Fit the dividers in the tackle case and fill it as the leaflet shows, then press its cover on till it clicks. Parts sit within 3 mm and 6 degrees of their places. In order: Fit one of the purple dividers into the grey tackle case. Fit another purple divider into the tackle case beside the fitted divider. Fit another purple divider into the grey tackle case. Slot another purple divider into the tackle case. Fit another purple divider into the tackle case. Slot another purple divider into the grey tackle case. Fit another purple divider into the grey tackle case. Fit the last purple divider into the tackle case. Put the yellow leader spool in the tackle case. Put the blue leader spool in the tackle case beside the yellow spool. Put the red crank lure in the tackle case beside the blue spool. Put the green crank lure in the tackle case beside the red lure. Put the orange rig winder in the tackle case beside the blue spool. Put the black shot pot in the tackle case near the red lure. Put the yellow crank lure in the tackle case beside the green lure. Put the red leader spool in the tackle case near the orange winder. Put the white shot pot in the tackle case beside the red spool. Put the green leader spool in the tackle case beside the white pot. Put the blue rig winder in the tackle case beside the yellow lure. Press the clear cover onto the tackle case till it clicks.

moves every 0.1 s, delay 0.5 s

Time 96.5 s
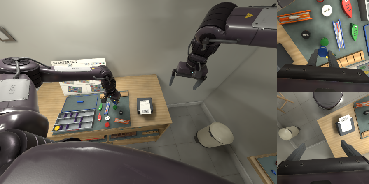C553 R557597330500600500403500523110e598512268 L452662343500600501408500540030e399556305

L449499472
L449499472e486501452
L448500472e490503452
L449500472e494504455
L450500472e497500460
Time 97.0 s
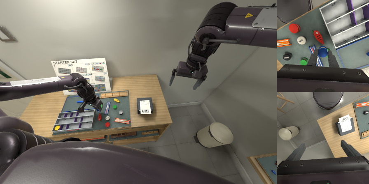C553 R557596330500600500403500523110e598512269 L423662328500600500408500540030e379555280

L452502474e500500468
L457503476
L465503481
L473502485
L482502489
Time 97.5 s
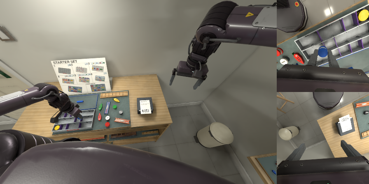C553 R557596330500600500403500523110e598512269 L394661313500600500408500540030e372555252

L490501493
L496500496
hold
hold
hold
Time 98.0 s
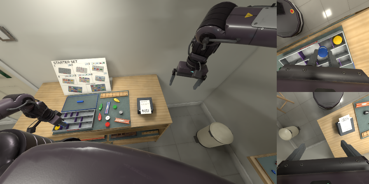C553 R557596331500600500403500523110e598512269 L372664301500600500408500540030e372555238

hold
hold
L502499499
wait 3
L500505499500500500508
L500511499
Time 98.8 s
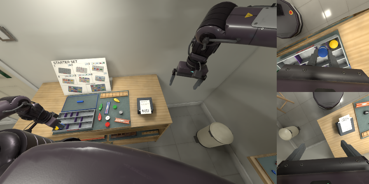C553 R557596331500600500403500523110e598512269 L369664300500600500408500540030e372554237

L500511499
L501508499
L501505499
L501502499500500500510
L501500499500500500508
hold
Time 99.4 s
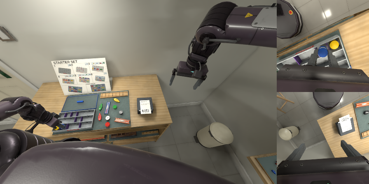C553 R557596331500600500403500523110e598512269 L369667300500600500408500540030e372554239

hold
hold
hold
hold
L502496499500499500500
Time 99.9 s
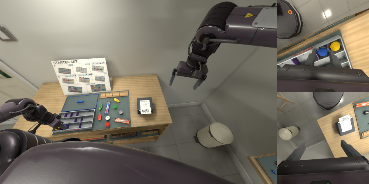C553 R557596330500600500403500523110e598512269 L369670300500600500408500540040e372555241

L505493501500498500500
L512491504501496500500e500503500
L519490507500494500497e500505502
L529490512500491500500
L538492517500488500500
L545496520500485500500
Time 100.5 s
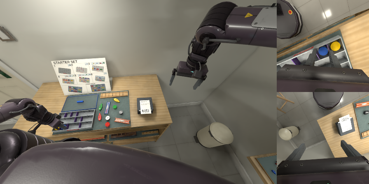C553 R557596331500600500403500523110e598512269 L369669300500600500408500539038e372554240

L550499522500483500497
L554500523500482500500
L554500523500482500497
L551501521500482499500
L546503519500484499497
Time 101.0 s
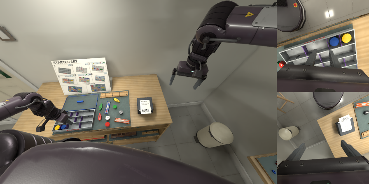C553 R557596331500600500403500523110e598512269 L382665306500600500403500525035e372556244

L538503515501487500500
L529503512501490500500
L520502507500493500500
L512501504500496500500
hold
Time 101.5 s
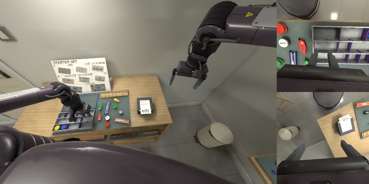C553 R557596330500600500403500523110e598512269 L410665319500600500400500492029e375555268

hold
L501498499
hold
L501500499
L500504499
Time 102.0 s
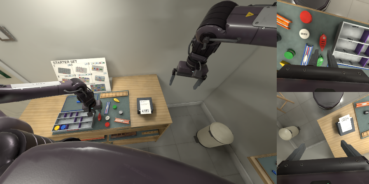C553 R557596330500600500403500523110e598512268 L425667325499600500403499475026e381555282

L500509499
L501511499
L501511498
L501510499
L501509498500500500494
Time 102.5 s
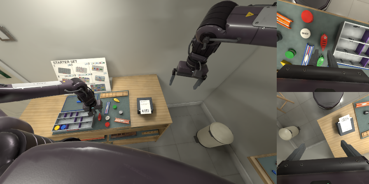C553 R557596330500600500403500523110e598512269 L425667325500600500403500475026e381555283

L500506498
hold
hold
L501498499500500500494
hold
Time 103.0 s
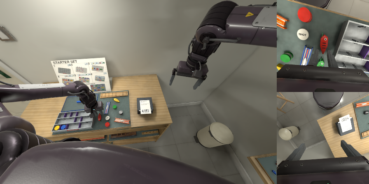C553 R557596330500600500403500523110e598512268 L425673325500600500403500475026e383557286

L501499499500500500494
hold
L501498499
L501493499
L500487499
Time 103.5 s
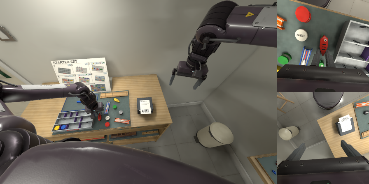C553 R557596330500600500403500523110e598512268 L425675325500600500403500475016e383557286

L499481498501501500500
L498477497500504500500
L493480493500511500500
L489485491500518500500
L483491487500525500500
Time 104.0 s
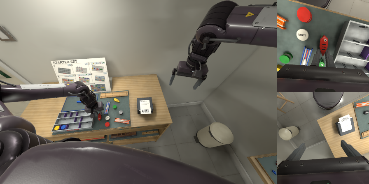C553 R557596330500600500403500523110e598512268 L425673325500600500403500475016e383557286

L478497484500532500500
L473500480500539500500
L470499478500544501500
L469500477500546501500
L469501477500546500500
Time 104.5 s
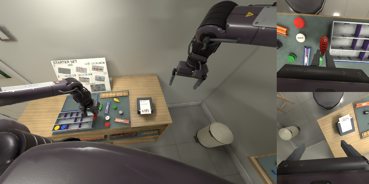C553 R557596330500600500403500523110e598512269 L421663323500600500400500496016e378555277

L471502478500544500500
L474502480500540501500
L479503484500533501500
L484503488500526500500e499499487
L489502492500518500500
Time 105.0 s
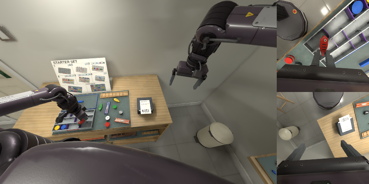C553 R557596330500600500403500523110e598512269 L405664312500600500427500569016e373555259

L494501494500510500500
L497500496500504500500
hold
L501499499
hold
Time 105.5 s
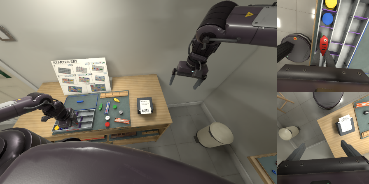C553 R557596330500600500403500523110e598512269 L392665303500600500482500598016e372552247

L501500499500501500500
L501504499
L500509499
L500511499
L501511499
L501511499
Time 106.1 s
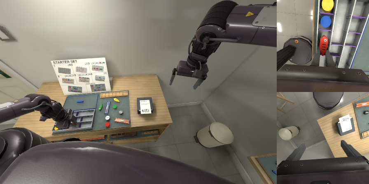C553 R557596330500600500403500523110e598512269 L391666302500600500488500599016e372552245

L501510499
L500505498
hold
L501499499
hold
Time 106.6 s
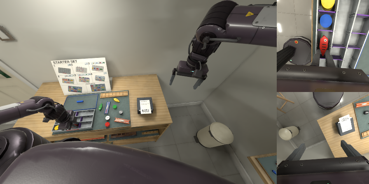C553 R557596330500600500403500523110e598512269 L391671302500600500489500599016e372552249

L501499499500501500510
L500499499500501500504
L500498499
L501493499
L501488499
L501481500501499500500
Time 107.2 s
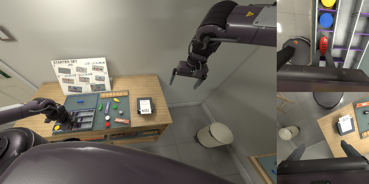C553 R557596330500600500403500523110e598512269 L391674302500600500489500599016e372553251

L502478501501497500500
L506481506500493500500
L511486512500488500500
L516492521500482500500
L521497528500475500506
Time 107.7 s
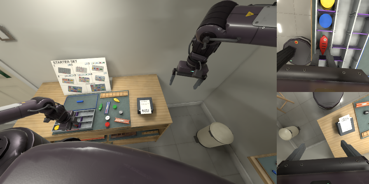C553 R557596330500600500403500523110e598512269 L391671302500600500490500599020e372552249

L526499534500469500500
L530499539500464500500
L532500542500460500500
L533502543500459500500e519502557
L531503540500462500500e524500554
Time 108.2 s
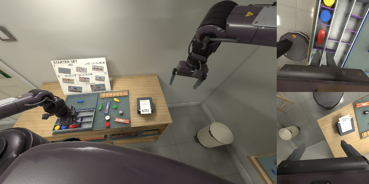C553 R557596331500600500403500523110e598512269 L395663309500600500471500596020e372552251

L528503537500466500500e524501544
L523505528500471500500
L518505521501478500500
L512504514501485500500
L507502508500491500500
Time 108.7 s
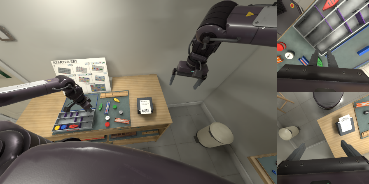C553 R557596330500600500403500523110e598512269 L412664330500600500417500555026e378555276

L503500502500496500500
L501499500
hold
hold
L501504498
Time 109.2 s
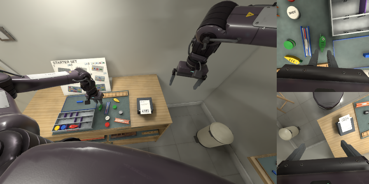C553 R557596330500600500403500523110e598512268 L423667346500600500400500509026e388557293

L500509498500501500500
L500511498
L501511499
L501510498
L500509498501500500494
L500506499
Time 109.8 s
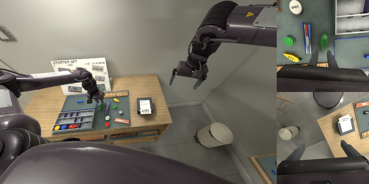C553 R557596330500600500403500523110e598512268 L423668347500600500400500505026e389558294

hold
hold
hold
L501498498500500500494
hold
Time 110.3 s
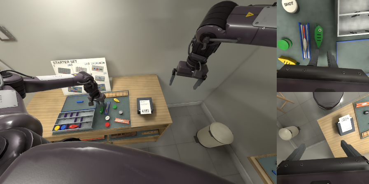C553 R557596330500600500403500523110e598512268 L423674346500600500400500506026e390560296

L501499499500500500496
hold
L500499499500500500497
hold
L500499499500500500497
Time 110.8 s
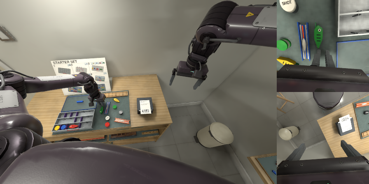C553 R557596330500600500403500523110e598512268 L423675346500600500400500506013e390561296

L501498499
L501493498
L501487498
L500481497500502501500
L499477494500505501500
